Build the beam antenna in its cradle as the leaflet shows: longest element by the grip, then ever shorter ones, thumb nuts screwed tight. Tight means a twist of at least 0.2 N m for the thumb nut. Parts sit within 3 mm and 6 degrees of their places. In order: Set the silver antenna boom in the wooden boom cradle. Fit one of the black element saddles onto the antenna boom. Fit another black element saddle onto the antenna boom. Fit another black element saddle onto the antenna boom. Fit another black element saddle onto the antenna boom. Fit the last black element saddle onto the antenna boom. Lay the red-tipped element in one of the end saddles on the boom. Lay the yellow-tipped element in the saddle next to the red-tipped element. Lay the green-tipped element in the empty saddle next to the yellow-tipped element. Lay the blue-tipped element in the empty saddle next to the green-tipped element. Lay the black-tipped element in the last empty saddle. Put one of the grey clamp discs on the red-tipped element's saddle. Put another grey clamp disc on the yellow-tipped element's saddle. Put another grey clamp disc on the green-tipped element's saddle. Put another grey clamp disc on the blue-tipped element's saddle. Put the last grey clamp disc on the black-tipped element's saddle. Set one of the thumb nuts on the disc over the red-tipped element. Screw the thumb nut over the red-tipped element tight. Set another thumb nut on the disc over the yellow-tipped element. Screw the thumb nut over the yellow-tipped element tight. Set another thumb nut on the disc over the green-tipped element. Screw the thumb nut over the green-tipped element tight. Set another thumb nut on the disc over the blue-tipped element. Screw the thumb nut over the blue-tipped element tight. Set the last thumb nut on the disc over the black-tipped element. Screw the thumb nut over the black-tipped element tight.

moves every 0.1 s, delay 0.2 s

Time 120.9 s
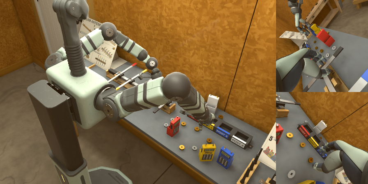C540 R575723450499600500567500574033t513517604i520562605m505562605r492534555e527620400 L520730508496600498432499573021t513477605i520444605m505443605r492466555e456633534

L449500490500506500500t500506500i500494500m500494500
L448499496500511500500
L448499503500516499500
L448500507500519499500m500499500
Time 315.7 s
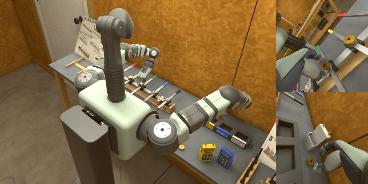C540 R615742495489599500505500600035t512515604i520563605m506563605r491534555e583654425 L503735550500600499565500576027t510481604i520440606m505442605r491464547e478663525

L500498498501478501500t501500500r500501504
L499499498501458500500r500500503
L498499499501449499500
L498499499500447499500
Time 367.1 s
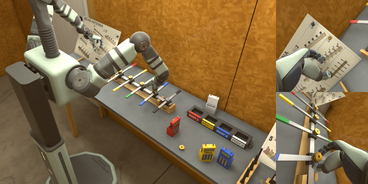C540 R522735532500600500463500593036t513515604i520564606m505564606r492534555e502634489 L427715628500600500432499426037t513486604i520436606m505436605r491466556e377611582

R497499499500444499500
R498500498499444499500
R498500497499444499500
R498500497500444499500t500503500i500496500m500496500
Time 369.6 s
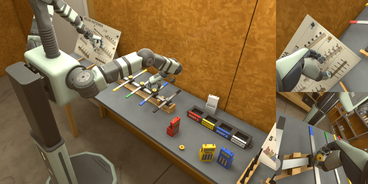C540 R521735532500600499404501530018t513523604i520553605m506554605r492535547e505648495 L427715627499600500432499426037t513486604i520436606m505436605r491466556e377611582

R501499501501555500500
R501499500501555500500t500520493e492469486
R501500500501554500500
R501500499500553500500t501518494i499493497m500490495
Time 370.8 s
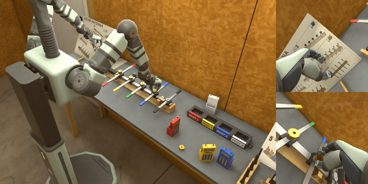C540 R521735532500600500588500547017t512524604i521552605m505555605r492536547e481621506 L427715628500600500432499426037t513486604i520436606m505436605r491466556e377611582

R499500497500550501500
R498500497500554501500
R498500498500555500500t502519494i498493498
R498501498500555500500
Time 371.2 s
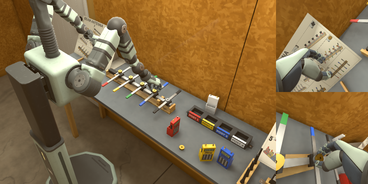C540 R521735532500600500599500484017t512524604i521552605m505555605r492536547e472626516 L427715628500600500432499426037t513486604i520436606m505436605r491466556e377611582

R497501499500555501500
R497501499501554502500
R497501499501554502500t503517494
R498501499500555501500t504517495
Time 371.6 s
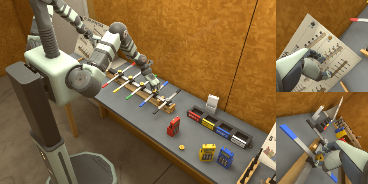C540 R521735532501600500554499416017t511525604i520553605m506556606r492536547e476637521 L427715628500600500432499426037t513486604i520436606m505436605r491466556e377611582

R498501500500555501500t505516495
R497500500501552502500t505513496i498494498m499489496
R497500501501537502500t502505499i499498499m499495498
R497500501501520501500t501499500i499500500m500499500
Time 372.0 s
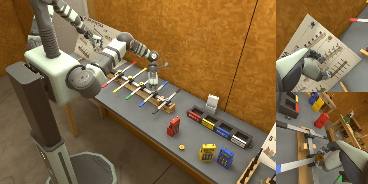C540 R521735532501600499466500406017t509525604i521553605m506558606r492536547e484652521 L427715628500600500432499426037t513486604i520436606m505436605r491466556e377611582

R496500501501508501500i500501500m500499499
Rt502499500
Rt501499500i499499500m500500499
R499500498500500500500t500498500i499501500m500503501
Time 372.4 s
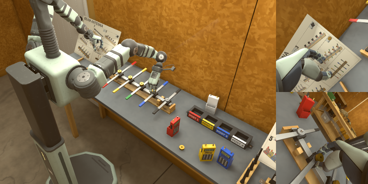C540 R521735533500600500449500414022t510522604i521556606m506558606r492536547e485655521 L427715628500600500432499426037t513486604i520436606m505436605r491466556e377611582

Rt501494500i499506499m500506500r500499502
Rt502492500i499509499m499506500r500498505
R501499497501498500500t502494500i500507499m499503499r500498505
R501499497501486500500t501497500i500503500r500499505
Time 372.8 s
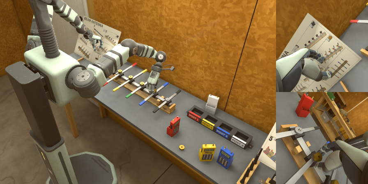C540 R520735533500600500449500414032t511518604i520561605m506563606r492535549e485655521 L427715628500600500432499426037t513486604i520436606m505436605r491466556e377611582

R500500497500466500500r500500504
R499499498500451500500r500500503e483471504
R499499498500448499500
R499499498501448499500r500500501
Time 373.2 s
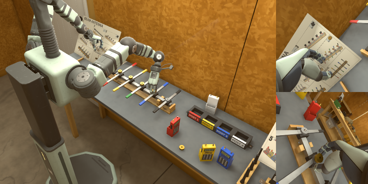C540 R521735532500600500483500402037t512515604i520564605m505564605r492534554e482647521 L427715628500600500432499426037t513486604i520436606m505436605r491466556e377611582

R500499498501447499500
R501499498500447499500
R501500498500447499500
R501499499501448499500
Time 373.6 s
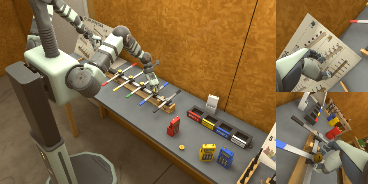C540 R521735532500600500568500426037t512514604i520564605m505564605r492534555e475633519 L427715628500600499432499426037t513486604i520436606m505436605r491466556e377611582

R501499499501448499500
R501499499500448499500e504486486
R501499499500449499500
R502499499501451500500
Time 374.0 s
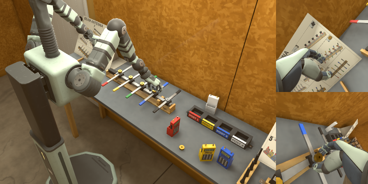C540 R521735532500600500599500488037t512514604i520564605m505564605r492534555e473624514 L427715628500600499432499426037t513486604i520436606m505436605r491466556e377611582

R502499499501455500500
R502499499501458499500
R502499499500457499500
R502499499500456500500
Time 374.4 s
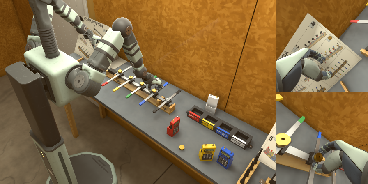C540 R521735532500600500578500563037t512514604i520564605m505564605r492534555e485621500 L427715628500600500432499426037t513486604i520436606m505436605r491466556e377611582

R501499500500453500500t501503500i500497500m500497500
R500500500500450500500t501506500i500494500m500493500
R500500499501460500500t500510500i500491500m500490500
R500500499501480500500t500510500i500491500m500495500
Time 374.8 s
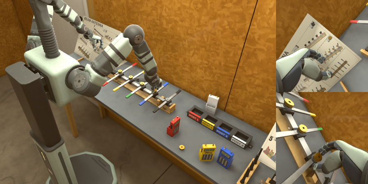C540 R522735532500600500527500596034t512516604i520563605m505562605r492534555e497625489 L427715628500600500432499426037t513486604i520436606m505436605r491466556e377611582

Rt500502500i500498500m500495500
Rt501502499i499497499m500498499
Rt502516495i498491497m500492497r500500498
R498500499499509500500t504527489i498485495m499488494
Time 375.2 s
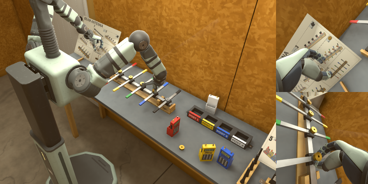C540 R522735532500600501500499600021t512522604i520558605m505554605r492534555e499627488 L427715628500600500432499426037t513486604i520436606m505436605r491466556e377611582

R496500500499526500500t503521493i498488497m500491496r500500497
R494500500500538500500t504521492i498486496m500492497
R494499500500541500500t507523491i498485495r500500498
R495499501500532500500t510526489i498485495m499491496r500500498
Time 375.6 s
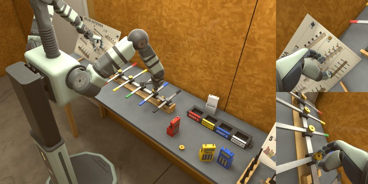C540 R522735532500600500534500594014t508526603i520555605m505550603r492534552e495624490 L427715628499600500432499426037t513486604i520436606m505436605r491466556e377611582

R495499501500515500500t512526489m499489495r500500498
Rt511527489i497484495m499486494r500500498
Rr500500498
Rr500501498
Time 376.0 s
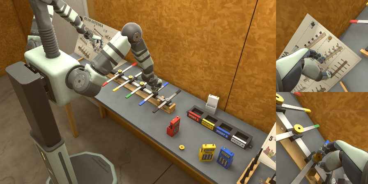C540 R522735532501600499559500581010t503529602i521554605m504550604r492534550e491622495 L427715628499600500432499426037t513486604i520436606m505436605r491466556e377611582

R494499502500506500500t512522490i497482494m500490496r500501498
R492499503500516501500t512520491
R492499504500522501500t512519492i496483494r500501499
R492499504500524501500t513516494i495485495m502493497
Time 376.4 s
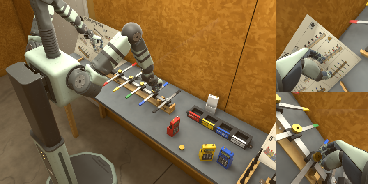C540 R522735532500600499568500573000t502535600i522553605m503543602r492535548e488621497 L427715628499600500432499426037t513486604i520436606m505436605r491466556e377611582

R492499503500520500500t513512497i496487496m502495498
Rt513508499i497489497m502495498
Rt512504500i498491497m500496498
R491500504501500501500t512501501i498493498m500498499
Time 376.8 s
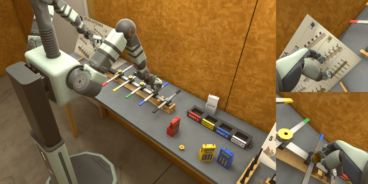C540 R522735531501600499585499553000t501538600i520551606m505544604r492536547e482621504 L428715628499600500432499426037t513486604i520436606m505436605r491466556e377611582

Rt512498502i499494498m500499500
Rt511497503i499495499m500499500
R492500504500493501500t508496502i500496499m500501500r500500501
R493501502500483501500t507489503i500503499m501508501r500499503
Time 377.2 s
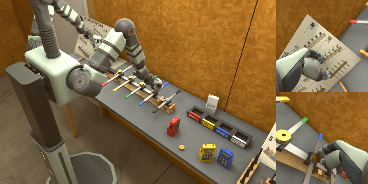C540 R522735531501600500585499552000t501537600i520552606m505546604r492536547e482621504 L428715628499600500432499426037t513486604i520436606m505436605r491466556e377611582

R493501502500479501500t506483503i500509499m501514501r500498506
R494500502500482501500t506482503i500510499m500516501r500498506
R496499502500485500500t509484503i500509500m500513500r500500505
R499499500500487500500t509491501i500505500r500500503
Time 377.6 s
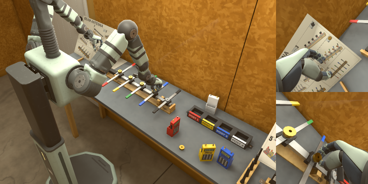C540 R521735532500600500569500573024t505522603i520560605m506558605r492534553e488621498 L427715628500600500433499426037t513486604i520436606m505436605r491466556e377611582

R500499499500490500500t506497501i500501500m500502500
Rt503500500
R500499499501499500500t500501500m500499500
Rm500499500
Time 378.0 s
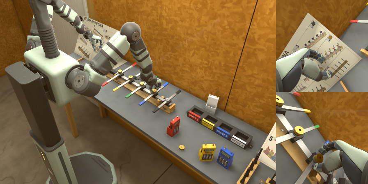C540 R521735532500600499558501582038t513514605i520564605m505565605r492534555e490622495 L427715628500600499433499426037t513486604i520436606m505436605r491466556e377611582

hold
R499500499500489500500t500504500i500497500m500497500
R500500499500468500500t500507500i500493500m500493500
R501500499500464500500t500510500i500490500m500491500
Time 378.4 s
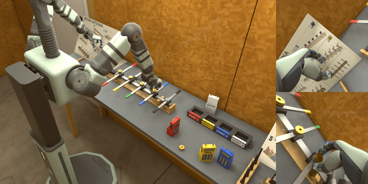C540 R520735532500600500556500583036t513515605i520563605m505564605r492534555e492622493 L427715628500600500432499426037t513486604i520436606m505436605r491466556e377611582

R502499498501480500500t500503500i499499500m500499500
R500499499t501512497i499495499m500495498r500500498
R499499500500499499500t502522492i498490497m500491496
Rt503529487i498484495m499486494r500500497
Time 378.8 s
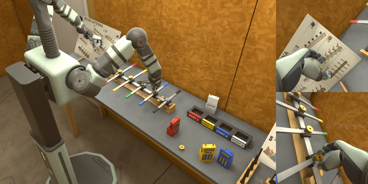C540 R521735532500600500521500598022t513522605i520558605m505557605r492534555e497625489 L427715628499600500432499426037t513486604i520436606m505436605r491466556e377611582

Rt502522492i498488496m499491497
R498499501500508501500t502523491i498487496r500500498
R497499501500525501500t502525489i498485495m500491496r500500498
R496499502500537501500t503527488i499485495r500500498
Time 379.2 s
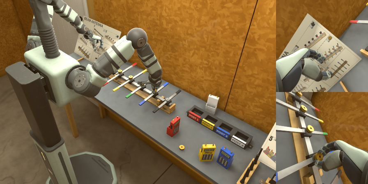C540 R521736532500600500522500597018t513525604i519557605m504553604r492534552e496625489 L427715628500600500432499426037t513486604i520436606m505436605r491466556e377611582

R497499502500541500500m500490496r500500498
R498498501500533500500t509526488m500489495r500500498
R498498501500517499500t512526489i497488496r500500498
R499498500t515525489m500487494r500501498
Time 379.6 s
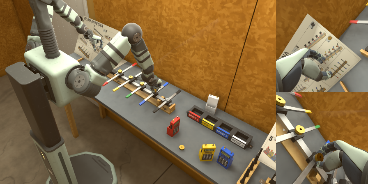C540 R521736532499600500568501573015t504526603i521554604m504555604r492534550e487621498 L427715628500600500432499426037t513486604i520436606m505436605r491466556e377611582

R499498499501501500500
Rt517525489
hold
R498498500500506500500t518526488r500501499
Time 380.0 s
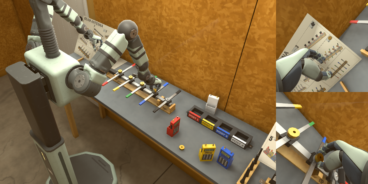C540 R521736532500600500574500567015t504527603i520554604m505555604r492535548e487621499 L427715628499600500432499426037t513486604i520436606m505436605r491466556e377611582

R497499501500516500500
R497499501499523500500
R497499501500525501500t519526488i497487495
R497499501500521500500
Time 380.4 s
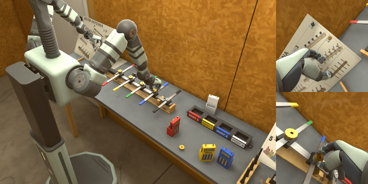C540 R521736532500600500583500556015t505527603i520554605m505555604r492536547e482621504 L427715628499600500432499426037t513486604i520436606m505436605r491466556e377611582

R497499501500512500500t520526487
hold
Rt522527487m499486494
hold
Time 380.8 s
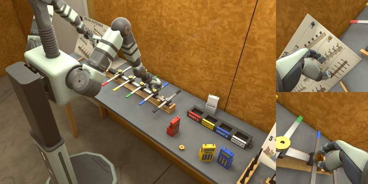C540 R521735532500600500594500535016t505526603i520554605m505556604r492536547e478622508 L427715628500600500432499426037t513486604i520436606m505436605r491466556e377611582

R498499501500496500500t512516495i499492498m499492497
R498499500500486500500t500502500i500499500m500499500
R499499500500481500500t499500500i500500499m500501500
R499499500500483500500t499500500i499500500
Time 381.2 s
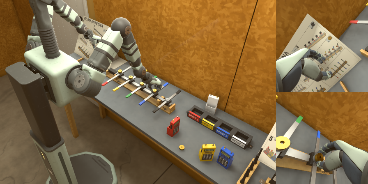C540 R521735532500600500591500541017t506526603i520555605m505556604r492536547e480621506 L427715628500600500432499426037t513486604i520436606m505436605r491466556e377611582

R499499500500485500500t500500499i500501500m501501500
R500499499500487500500i500501500m500501500
R500499499500490500500t500497499i500504500m500505500
Rt504491500i500508500m500509500r500499504
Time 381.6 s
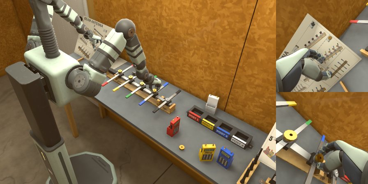C540 R520735533500600500576500565021t504523603i520556605m505558605r492536547e486621500 L427715628500600500432499426037t513486604i520436606m505436605r491466556e377611582

Rt508490501m500507500
Rt507494502i500504501m500503501r500499505
Rt504499501m500499500r500499505
R499499499m500498500
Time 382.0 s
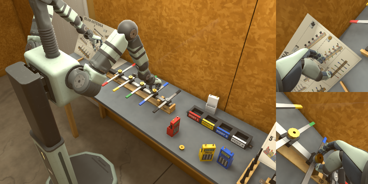C540 R521735533500600500574501568038t511514604i520564605m505565605r492535551e486621499 L427715628500600500432499426037t513486604i520436606m505436605r491466556e377611582

Rt501501500m500499500
R500494498r500500501
R501483496r500500501
R505478488
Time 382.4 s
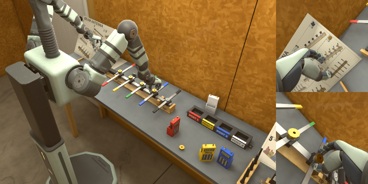C540 R520735533500600500574501568036t512515604i520564606m505564605r492534555e486620499 L427715628500600500432499426037t513486604i520436606m505436605r491466556e377611582

R513481472
R521485460
R524486455500499500500e511493463
R525486453m500499500e509494463
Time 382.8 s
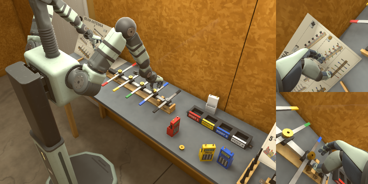C540 R524727524500600500574501567036t512515604i520564606m505564605r492534555e487614487 L427715628500600499432499426037t513486604i520436606m505436605r491466556e377611582

R524487454
R525488455500499500500
R527490455500497500500
R530495457500494500500
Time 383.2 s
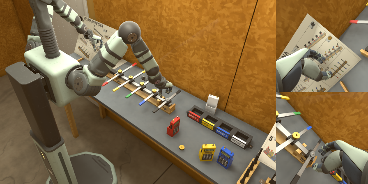C540 R536721504499600500573501568036t512515604i520564606m505563605r492534555e490611470 L427715628500600500432499426037t513486604i520436606m505436605r491466556e377611582

R534501461500491499500
R537506463500488499500
R537510463500485500500
R529513461500485500500
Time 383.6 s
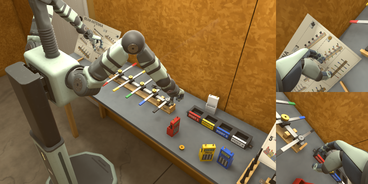C540 R550720486500600500565500576036t512515604i520564606m505563605r492534555e497618456 L427715628500600500432499426037t513486604i520436606m505436605r491466556e377611582

R517517456500485499500
R503520453500486499500
R490522455500487499500
R484524456500488500500
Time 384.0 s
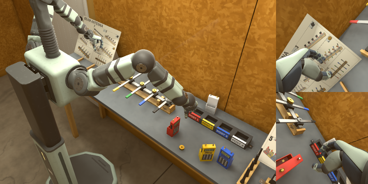C540 R561729465500600500543500590036t512515604i520564606m505563605r492534555e504633443 L427715628499600500432499426037t513486604i520436606m505436605r491466556e377611582

R483524457500489500500
R484521462500491500500
R487517470500493500500
R491510480500495500500
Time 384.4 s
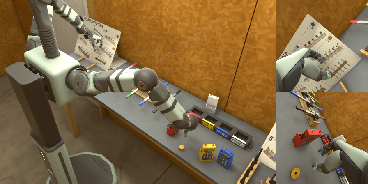C540 R554739447500600501527499596036t512515604i520564606m505563605r492534555e505644432 L427715628500600500432499426037t513486604i520436606m505436605r491466556e377611582

R495504491
hold
hold
hold
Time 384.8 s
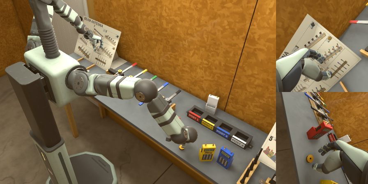C540 R552742441500600501522499597036t512515604i520564606m505563605r492534555e504648429 L427715628499600500432499426037t513486604i520436606m505436605r491466556e377611582

hold
hold
R499498500
R499498501
hold
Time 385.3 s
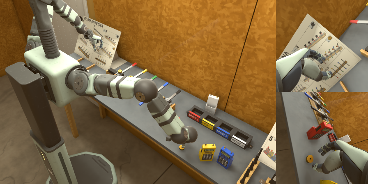C540 R552742442499600501523499597036t512515604i520564606m505563605r492534555e504648429 L427715628499600500432499426037t513486604i520436606m505436605r491466556e377611582

hold
hold
R497509501499499499500
R496519503
R497521503
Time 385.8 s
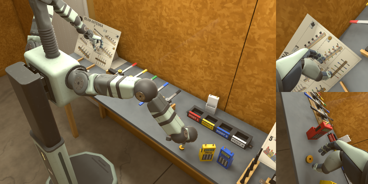C540 R552744442500600500522500598036t512515604i520564606m505563605r492534555e505649430 L427715628500600500432499426037t513486604i520436606m505436605r491466556e377611582

R498518502
R498513501
R498509500t500501500i500497499m500499500
R499505500t500504500i500494499m500495500
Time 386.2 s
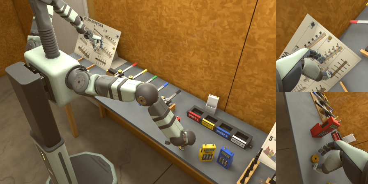C540 R551752443500600500522500598036t512515604i520564606m505563605r492534555e506654429 L427715628499600500432499426037t513486604i520436606m505436605r491466556e377611582

R498502500
Rt500504500i500496500m500495500
Rt500503500i500496500m500495500
Rt500503500
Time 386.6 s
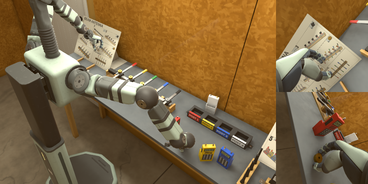C540 R551754443500600500522500598027t512518604i520558605m505558605r492534555e506656428 L427715628500600500432499426037t513486604i520436606m505436605r491466556e377611582

Rt500503500m500498500
Rt500504500
Rt501509498i500496499m500495498r500500499
R499497500t502516496i499492498m500492497r500500497
